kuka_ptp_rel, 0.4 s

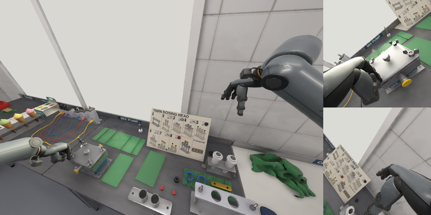R joints 43 76 -9 125 74 -97 48, 530 -278 482, 0 0 -100, 100 0 0, 96, tips 17 -13 122, 29 106 123, 6 107 125, -18 107 121. L joints 11 103 -44 96 127 -24 -36, 471 549 139, -1 0 -100, -96 27 1, 0, tips 25 -43 81, 24 -52 125, 6 -44 75, -13 -40 67. Torso joints 760. Base. Camera 138 0 715, 84 3 -55, 4 -100 0

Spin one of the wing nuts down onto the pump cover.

R: PTP_REL {A1 -0.60, A2 0.11, A3 0.46, A4 -0.33, A5 0.06, A6 0.36, A7 -0.49}
L: PTP_REL {A1 5.52, A2 -5.85, A3 -0.75, A4 -5.00, A5 -8.42, A6 -4.23, A7 5.21}
L: SET_index({index_x -0.3, index_y 3.5, index_z -1.8})
SET_base({forward -0.1, left 0.0, turn_left 0.16})
